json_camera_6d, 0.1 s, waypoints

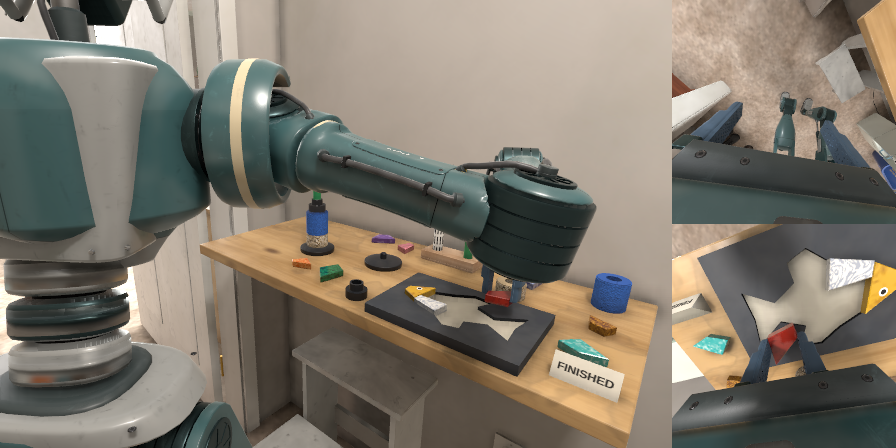R 282 112 664, -1 96 28, -71 -21 68, 38. L -506 -61 847, -1 96 28, 100 2 -4, 110. Base. Camera 357, 1 -96 -28
{"right": {"position": [0.282, 0.112, 0.664], "rotation": [-0.709, 0.197, -0.677, -0.705, -0.205, 0.679], "gripper": 0.038}, "left": {"position": [-0.506, -0.061, 0.847], "rotation": [0.045, -0.282, 0.958, 0.999, 0.025, -0.040], "gripper": 0.110}, "base": [0.000, 0.000, 0.000]}

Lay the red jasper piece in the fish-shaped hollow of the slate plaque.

{"right": {"position": [0.281, 0.127, 0.648], "rotation": [-0.773, 0.176, -0.609, -0.634, -0.223, 0.740], "gripper": 0.030}, "left": {"position": [-0.506, -0.062, 0.847], "rotation": [0.042, -0.282, 0.959, 0.999, 0.023, -0.037], "gripper": 0.110}, "base": [0.000, 0.000, 0.000]}
